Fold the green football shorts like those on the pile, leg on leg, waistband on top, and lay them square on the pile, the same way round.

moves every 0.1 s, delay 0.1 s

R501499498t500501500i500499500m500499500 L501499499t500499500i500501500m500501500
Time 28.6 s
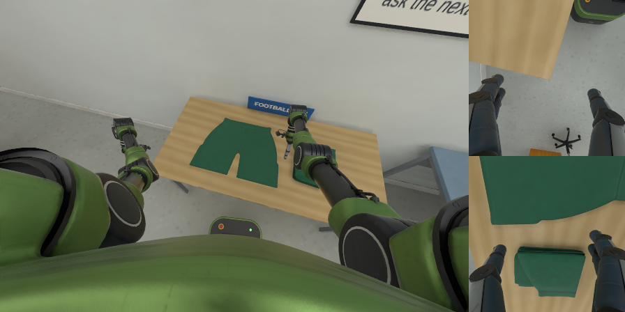C563 R580708374500600500511500599126t500425646i512574647m488574647e569622311 L365708353500600500489500401126t500575645i512426647m488426647e415634300

Rt500509500i500491500m500491500 L502499500t500491500i500509500m500509500
R501499499501501500500t500512500i500488500m500488500 L503498502501500501500t500488500i500512500m500512500
R502498500501502500500t500511500i500489500m500489500 L504498504502499502500t500489500i500511500m500511500
R503498501502503499500t500510499i500490499m500490499 L506498506503499502500t500489500i500511500m500511500
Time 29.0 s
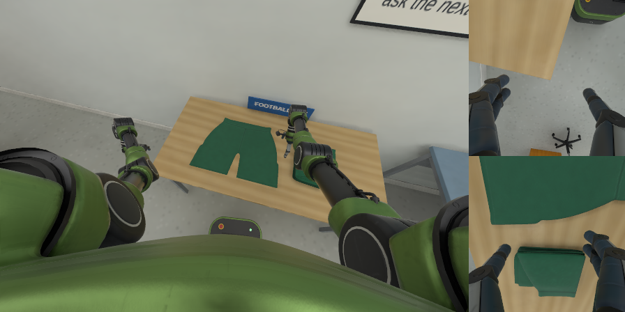C563 R580708374500600500512500599112t500435646i512564647m488564647e569622311 L365708354500600500489500401112t500565646i512436647m488436647e415634300

R504497502502503499500t500511500i500489500m500489500 L508498510503498502500t500489500i500511500m500511500
R504497503502504499500t500511500i500489500m500489500 L511498513504498503500t500489500i500511500m500511500
R505497504503505499500t500512500i500488500m500488500 L514498517505497504500t500489500i500511500m500511500
R505496505503506498500t500511500i500489500m500489500 L516498520506497505500t500489500i500511500m500511500
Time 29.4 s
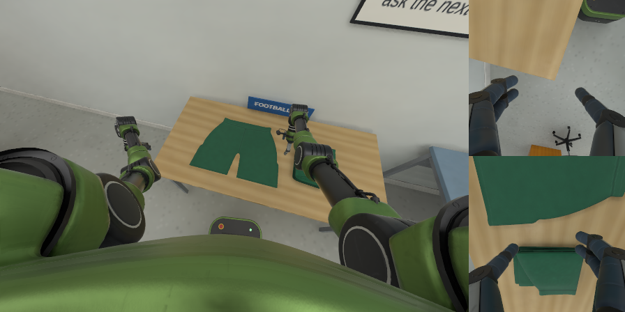C563 R578708373501600502515498599087t500447646i512551647m488551647e567622308 L365708355497600504491504400087t500553646i512449647m488449647e414635298

R507496506504508498500t500511500i500489500m500489500 L519497523508496505500t500489500i500511500m500511500
R507495507504509498500t500511500i500488500m500488500 L522496525509496505500t500489500i500511500m500511500
R508494508505510497500t500512500i500488500m500488500 L526496527510495505500t500488500i500512500m500512500
R509493509505511497500t500504499i500497499m500497499 L530495530511494505500t500499500i500501500m500501500
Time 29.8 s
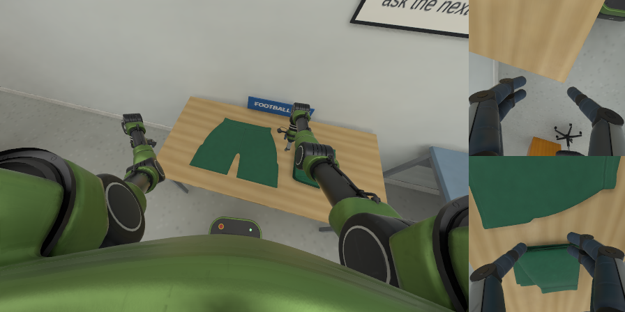C563 R583706378504600506525493597056t500463646i512536647m488536647e570622310 L374707366490599513496513401058t500538646i512463647m488463647e421637301

R510493510506513497500t500515497i500488498m500488498 L534493532512493505500t500490498i500508499m500508499
R511492511506514497500t500503500i500498500m500498500 L538492533512492505500t500495500i500504500m500504500
R512491512506515497500t500514497i500489498m500489498 L542491533513491504500t500489498i500508499m500508499
R513491512506516497500t500497501i500501501m500501501 L546490533514490504500t500479494i500518496m500518496
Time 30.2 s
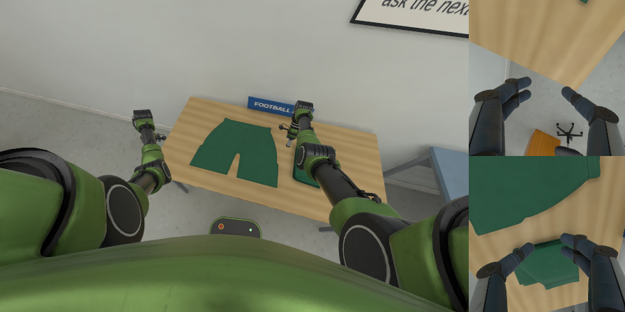C563 R586704382509599511538486591040t500472645i512529646m488529646e571622310 L385705377483595524503525403044t500530645i512469647m488469647e427639301

R513490512506516498500t500497501 L549489531514490503500t500501500i500501500m500501500
R513490511506516498500 L551488528514490502500
R513489510506517498500 L553488525513489500500
R513489509505517498500 L554487522513489499500
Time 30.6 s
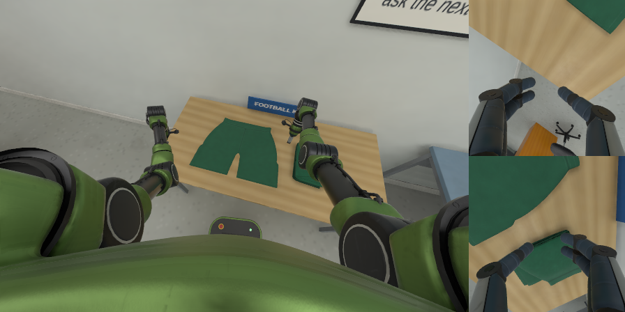C563 R593701384514598515552480583043t500470645i512530647m488530647e575621308 L402702385477591535511538408038t500528645i512472646m488472646e435640298

R512488509505517499500 L556487519512489498500
R512488509505517499500 L556487515512489497500
R511488508505517499500 L557487512511489496500
R511488507504518500500 L558487508510489495500
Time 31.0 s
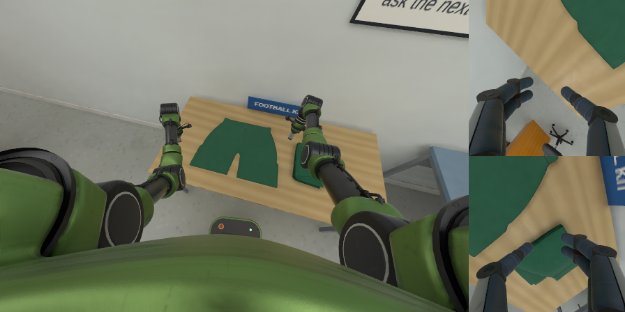C563 R597698387518597517567475570043t500469645i512530647m488530647e577620308 L419698392474586544523549416043t500531645i512470646m488470646e442642296

R511488506504518500500 L559487505509489494500
R511488506504518500500 L559487501508489493500
R510488506504517501500 L559488497507489493500
R510488505503517501500 L559487494506489492500
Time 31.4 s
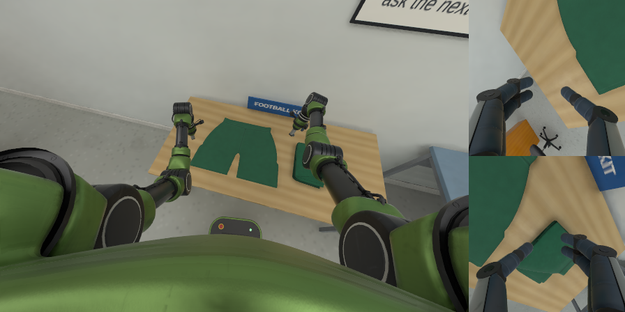C563 R601694390522596517579472555043t500469645i512530647m488530647e579620307 L438694393473583548536555425043t500531645i512470646m488470646e448644293

R509487504503517502500 L560488490505489491500
R509487503502517502500 L560488487504490491500
R509487503502517502500 L559488483502490490500
R509487503502517502500 L559488480501490490500
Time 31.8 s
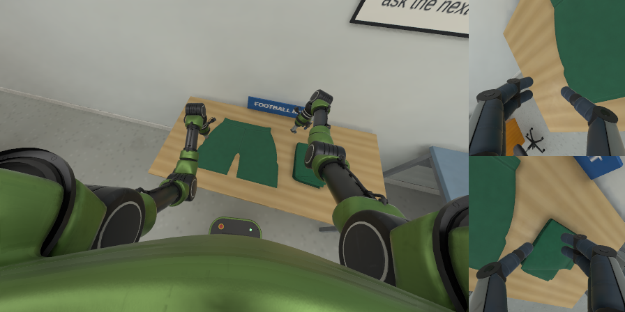C563 R604690392523596515589473536043t500469645i512530647m488530647e581619307 L459690390475583549551555434043t500531645i512470646m488470646e454646288

R508487502502517503500 L558489476500490490500
R507488502502517503500 L558489473499490490500
R506487501501517504500 L556489470498491490500
R506487501501517504500 L556489466497491489500
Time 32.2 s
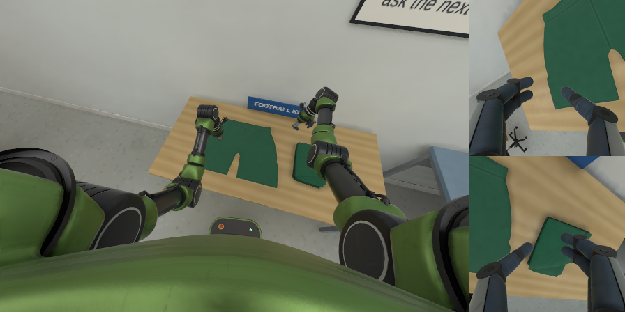C563 R607687393523597512595475518043t500469645i512530647m488530647e583619307 L478686382479586546564548440043t500531645i512470646m488470646e458647284

R505486501501517504500 L554489463496491489500
R504487500501517504500 L553489460494491489500
R504487500500517505500 L551489457493492490500
R504487500500516505500 L550488454492493490500
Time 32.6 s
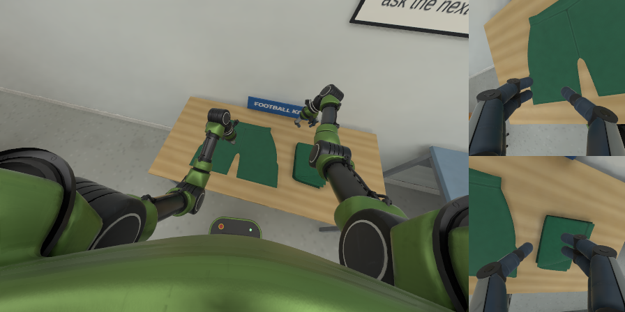C563 R608683393521597509598479501043t500469645i512530647m488530647e584619307 L493683371484590541574539444043t500531645i512470646m488470646e460648280

R504486500500516505500 L548488451491493491500
R503486500500516506500 L546488448490494491500
R502485499500516506500 L543488447490494492500
R501485499500515506500 L539488445489495492500
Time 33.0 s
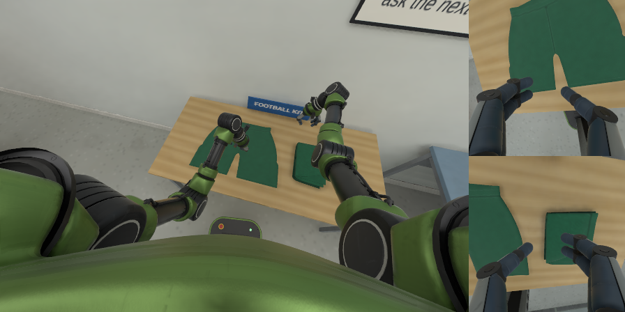C563 R609679394516599505598485484043t500469645i512530647m488530647e586618307 L509680356490595531581526447043t500531645i512470646m488470646e462650276

R501486499500514506500 L535488446489495493500
R501487499499513506500 L531487447489496494500
R500488499499512506500 L527488450489496495500
R500488500499511505500 L523489453489497496500
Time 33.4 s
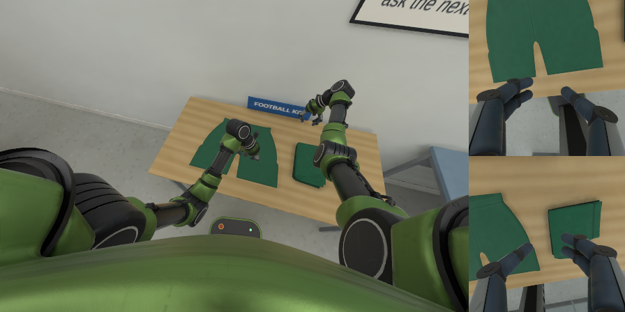C563 R610675394509600502594492467043t500469645i512530647m488530647e588618307 L522676337496598518585513450043t500531645i512470646m488470646e462651270

R499490499499510505500 L519490458490498497500
R499490499500509504500 L515490462491498497500
R499492499500507504500 L512491466492498498500
R499492499500506504500 L510492469493499498500
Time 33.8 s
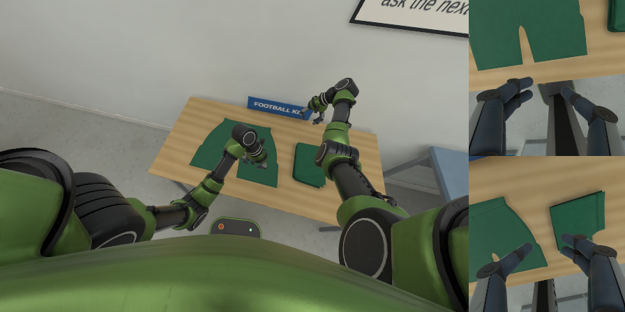C563 R610672394505600501591496459043t500469645i512530647m488530647e588617307 L527673325498600509587506451043t500531645i512470646m488470646e462651268

R499493499499505503500 L508493474494499498500
R499494499499504502500 L506494479495500499500
R499496499500503502500 L504496484496500499500
R498497499500503501500 L502497487
